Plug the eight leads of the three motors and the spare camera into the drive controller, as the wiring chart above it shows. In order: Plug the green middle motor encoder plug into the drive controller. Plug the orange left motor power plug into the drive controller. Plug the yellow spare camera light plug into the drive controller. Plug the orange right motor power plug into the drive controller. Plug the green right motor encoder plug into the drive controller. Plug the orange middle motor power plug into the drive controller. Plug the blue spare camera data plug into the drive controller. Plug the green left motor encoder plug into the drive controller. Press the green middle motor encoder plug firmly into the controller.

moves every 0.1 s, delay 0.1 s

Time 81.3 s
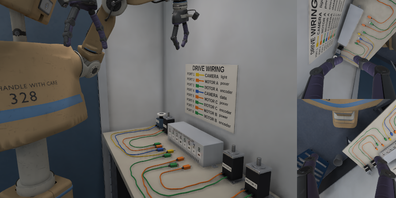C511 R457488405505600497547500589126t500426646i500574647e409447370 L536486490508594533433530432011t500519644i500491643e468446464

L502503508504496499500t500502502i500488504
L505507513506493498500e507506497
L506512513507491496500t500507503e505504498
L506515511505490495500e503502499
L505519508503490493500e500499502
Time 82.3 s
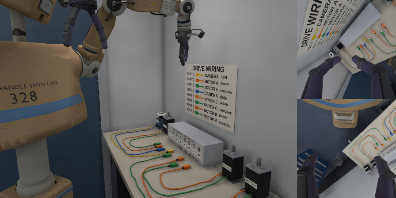C511 R457488405505600497547500588126t500426646i500574647e409447370 L541506495509592539468540414025t500521646i500480647e468445466

L493538489488476491500e504500508
L492539487487473492500e506501508
L491540486486469492500e508503509
L491539486487467493500e510504508
L491539487487464493500e512506507
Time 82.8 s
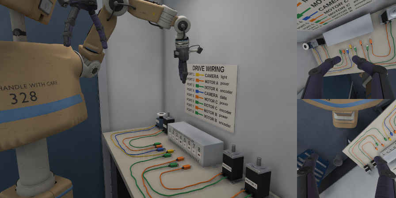C511 R457488405505600497547500589126t500426646i500574647e409447370 L538528489506597523519521404025t500521646i500480647e470446469

L492537488488462494500e513508505
L493537489490460494500e515510504
L494537490491458494500e516512502
L495538492492456494500e517514500
L496537495493456495500e517516498
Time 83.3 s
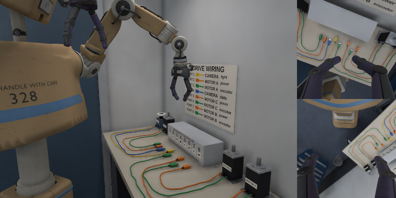C511 R457488405505600497547500589126t500426646i500574647e409447370 L536548483505599510579502439025t500521646i500480647e477451470

L496537497495454495500e518518496
L497536498496453494500e517519494
L497535499497454494500e516520492
L496535499497454494500e515521491
L495535499497454493500e514522489
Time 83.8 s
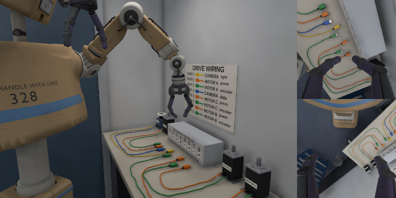C511 R457488405505600497547500589126t500426646i500574647e409447370 L535567482507599508598491515025t500521646i500480647e485460466

L494533498497454493500e512523487
L494531497497455493500e511523486
L493530496496456493500e509524485
L491528495496457493500e507523484
L489527493495457493500e505524483
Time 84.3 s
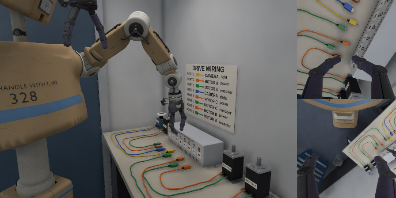C511 R457488405505600497547500588126t500426646i500574647e409447370 L532584481512599510557485581025t500521646i500480647e489471459

L489525490494459493500e504522484
L487524489493460494500e502522483
L487522487493462495500e501521484
L486520487493464496500e499519485
L485518486492467496500e498517486
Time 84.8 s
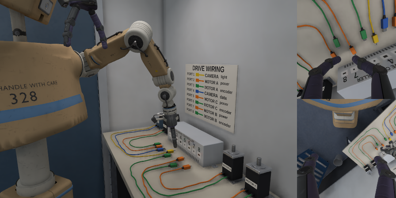C511 R457488405505600497547500589126t500426646i500574647e409447370 L527597475515598508492493599025t500521646i500480647e490481450

L487514488493473497500e498515488
L492506492496484498500
hold
hold
hold
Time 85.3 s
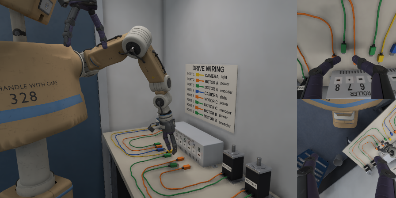C511 R457488405505600497547500589126t500426646i500574647e409447370 L524601472516598506467500594025t500521646i500480647e489485447

hold
hold
L499498500
hold
hold
L499498500
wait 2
L499503498500501500500
L500509497500503500500e502513497
L502518496500506500500e502527492
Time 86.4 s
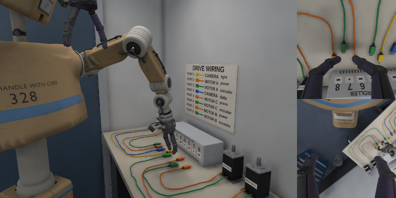C511 R457488405505600497547500589126t500426646i500574647e409447370 L524602472516599506468500595025t500521646i500480647e489487447

L503526495499508500500e501537489
L501528496499507499500e501538492
L499525498t500497500i500504500e499533493
L498518500t500496500i500505500e499523496
L499510500500501500500t500496500i500505500
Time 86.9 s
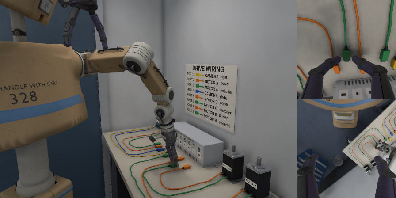C511 R457488405505600497547500589126t500426646i500574647e409447370 L525615470517599504477500597022t500519646i500481647e489503443

L499504500t500496500i500505500
Lt500496500i500505500
Lt500501500i500501500
L499498500t500488495i500520491
L504498502500499500500t500472484i500540474
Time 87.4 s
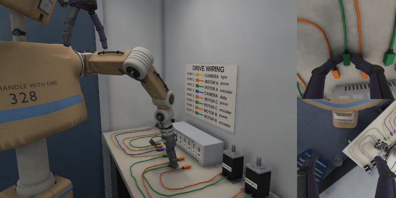C511 R457488405505600497547500588126t500426646i500574647e410447370 L525617470516599503478500598013t500516646i500486646e489504443

L511498504500497499500t500460472i500551454e504504506
L519498505500496499500t500462473i500549456e505510507
L526498504500495500500t500467479i500546465e507511511
L523498494500494500500t500473485i500540473
L516497481500494500500t500478489i500534480
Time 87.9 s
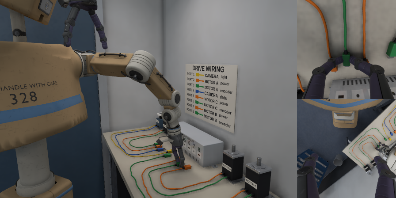C511 R457488405505600497547500588126t500426646i500574647e409447370 L535617471516599505471500596010t500513644i500487646e492507447

L509497476500495499500t500482492i500528485
L505497482500497499500
L504492491500498500500
L505484500
L511477509
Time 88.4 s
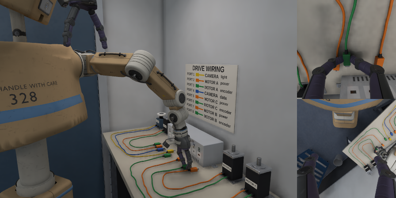C511 R457488405505600497547500588126t500426646i500574647e409447370 L540614464516599506465500594011t500515645i500487646e491505445

L516474515
L518479516
L514489513500500501500
L507496507
hold
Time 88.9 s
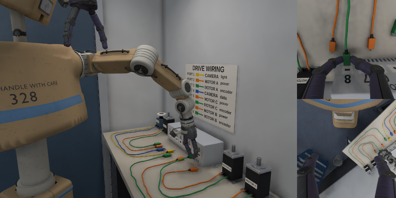C511 R457488405505600497547500589126t500426646i500574647e409447370 L547607471515599506465500594011t500515645i500487646e495502452

hold
hold
L499498500
hold
hold
